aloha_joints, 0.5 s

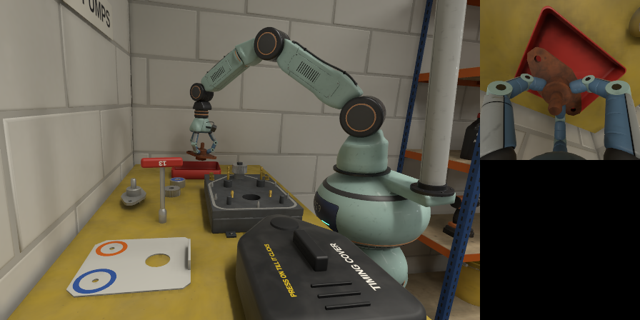R joints 41 44 75 5 56 -45, 451 -403 945, 0 -1 -100, 100 3 0, 36, tips 0 -31 135, 22 11 132, -19 11 130. Torso joints 296. Base. Camera 497 746 1161, -18 -96 -21, -98 18 5
[0.716, 0.775, 1.304, 0.083, 0.970, -0.788, 0.25, 0.000, -0.031, 0.135, 0.022, 0.011, 0.132, -0.019, 0.011, 0.130, 0.296, 0.000, 0.000, 0.000]

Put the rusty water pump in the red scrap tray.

[0.709, 0.786, 1.377, 0.092, 0.836, -0.792, 0.15, 0.000, -0.009, 0.125, -0.006, -0.003, 0.104, 0.006, -0.005, 0.103, 0.296, 0.000, 0.000, 0.000]
